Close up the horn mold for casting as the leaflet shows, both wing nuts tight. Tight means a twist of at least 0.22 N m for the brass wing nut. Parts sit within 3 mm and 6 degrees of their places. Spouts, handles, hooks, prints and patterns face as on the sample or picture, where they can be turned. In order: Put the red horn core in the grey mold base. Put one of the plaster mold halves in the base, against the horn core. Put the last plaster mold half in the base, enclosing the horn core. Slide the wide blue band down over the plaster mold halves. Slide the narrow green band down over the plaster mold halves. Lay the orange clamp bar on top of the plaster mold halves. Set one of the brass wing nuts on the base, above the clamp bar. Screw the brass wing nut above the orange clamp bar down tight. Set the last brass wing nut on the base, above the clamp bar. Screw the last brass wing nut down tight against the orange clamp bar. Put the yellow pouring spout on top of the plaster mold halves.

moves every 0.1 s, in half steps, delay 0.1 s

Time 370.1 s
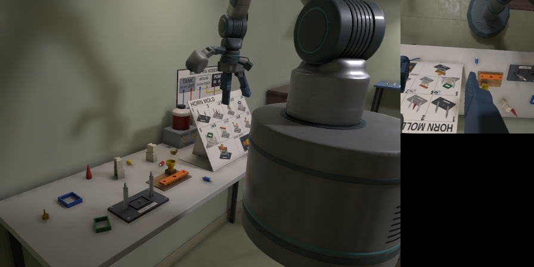C519 R529563508500600500422500438090e548418457

R500542497e498548509
R501536496e498546506
R501538496e498546506
R500540497e497548508
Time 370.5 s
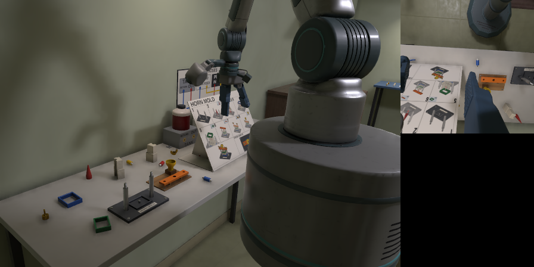C519 R529573508500600500422500438090e548427458

R500538497e498548506
R500538497e498548506
R500540497e497548508
R500540497e497548508
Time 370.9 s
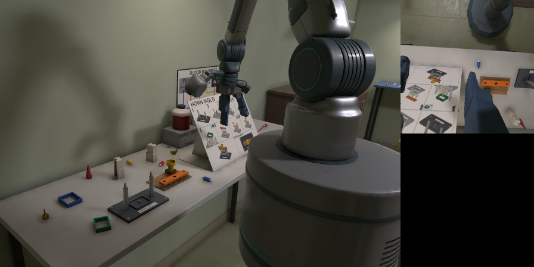C519 R529582508500600500422500438090e548436458

R500540497e498548506
R498540496e498548506
R500540497e498548506
R500540497e497548508
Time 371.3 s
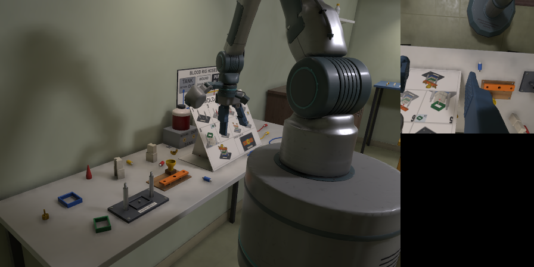C519 R529591508500600500422500438090e548446458

R501540496e498546506
R501538496e498546506
R500538497e498548506
R500542497e497550508
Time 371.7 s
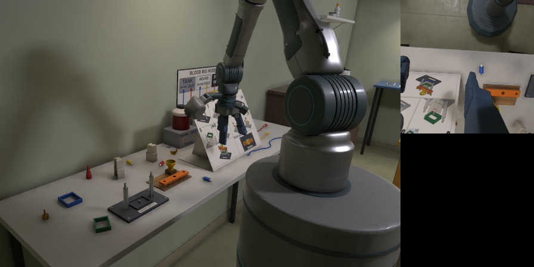C519 R529599508500600500422500438090e548455458

R500540497e498548506
R500532497e499544502
R500520497e501534498
R500510497e499522502
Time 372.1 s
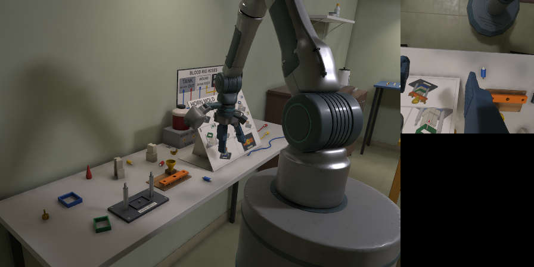C519 R529609508500600500422500438090e548464457

hold
hold
hold
hold
hold
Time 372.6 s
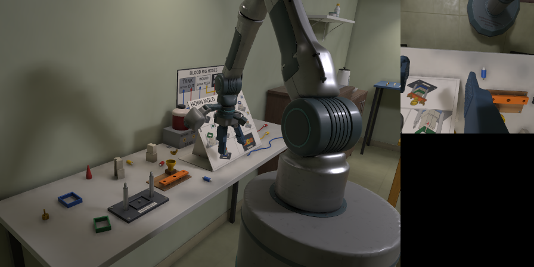C519 R529609508500600500422500438090e548465457

R498488496
R492478494502500501500
R472466490503498502500
R449460487505496507491
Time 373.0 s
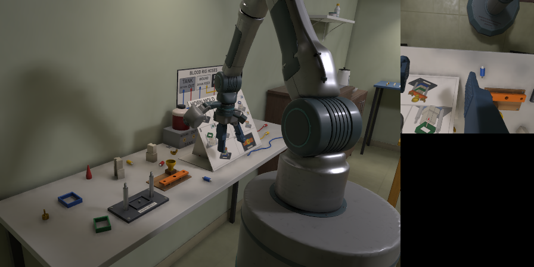C519 R528606507499600501422500438090e548464455

R419466483508494512500
R394478481511494514484
R380492479514494517500
R373498480514496520493
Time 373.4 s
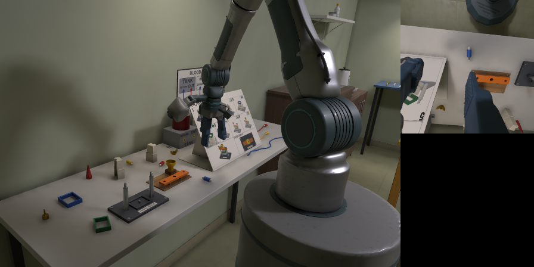C519 R509600504491599508424498435074e544461448

R372502477514498520500
R371502479516498521493
R372504478515500523500
R372504478515502523492
